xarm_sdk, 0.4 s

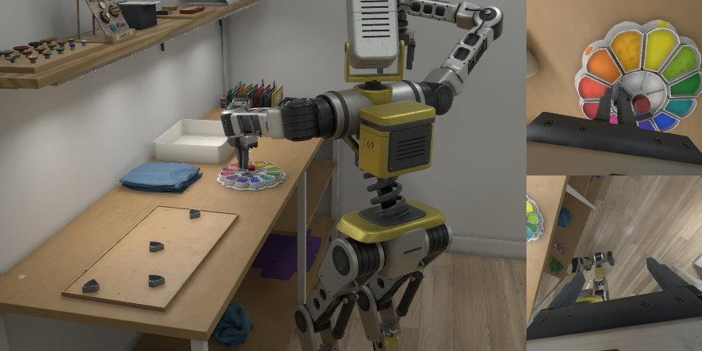R 340 -317 1154, 0 0 -100, 0 -100 0, 110. L 590 130 820, 1 1 -100, -97 -22 -1, 12. Base. Camera -1305 1032 1588, 83 -43 -36, -47 -88 -2
right.set_servo_cartesian([340.3, -317.3, 1154.0, -180.0, 0.0, 0.0])
right.set_gripper_position(850)
left.set_servo_cartesian([590.0, 130.4, 820.1, -179.6, 0.4, -77.0])
left.set_gripper_position(92)
base.move(0.0, 0.0, 0.0)

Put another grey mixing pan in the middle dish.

right.set_servo_cartesian([340.5, -317.4, 1154.0, -180.0, 0.0, 0.0])
left.set_servo_cartesian([557.2, 160.9, 852.2, -179.6, 0.5, -70.8])
base.move(0.1, 0.0, 0.0)
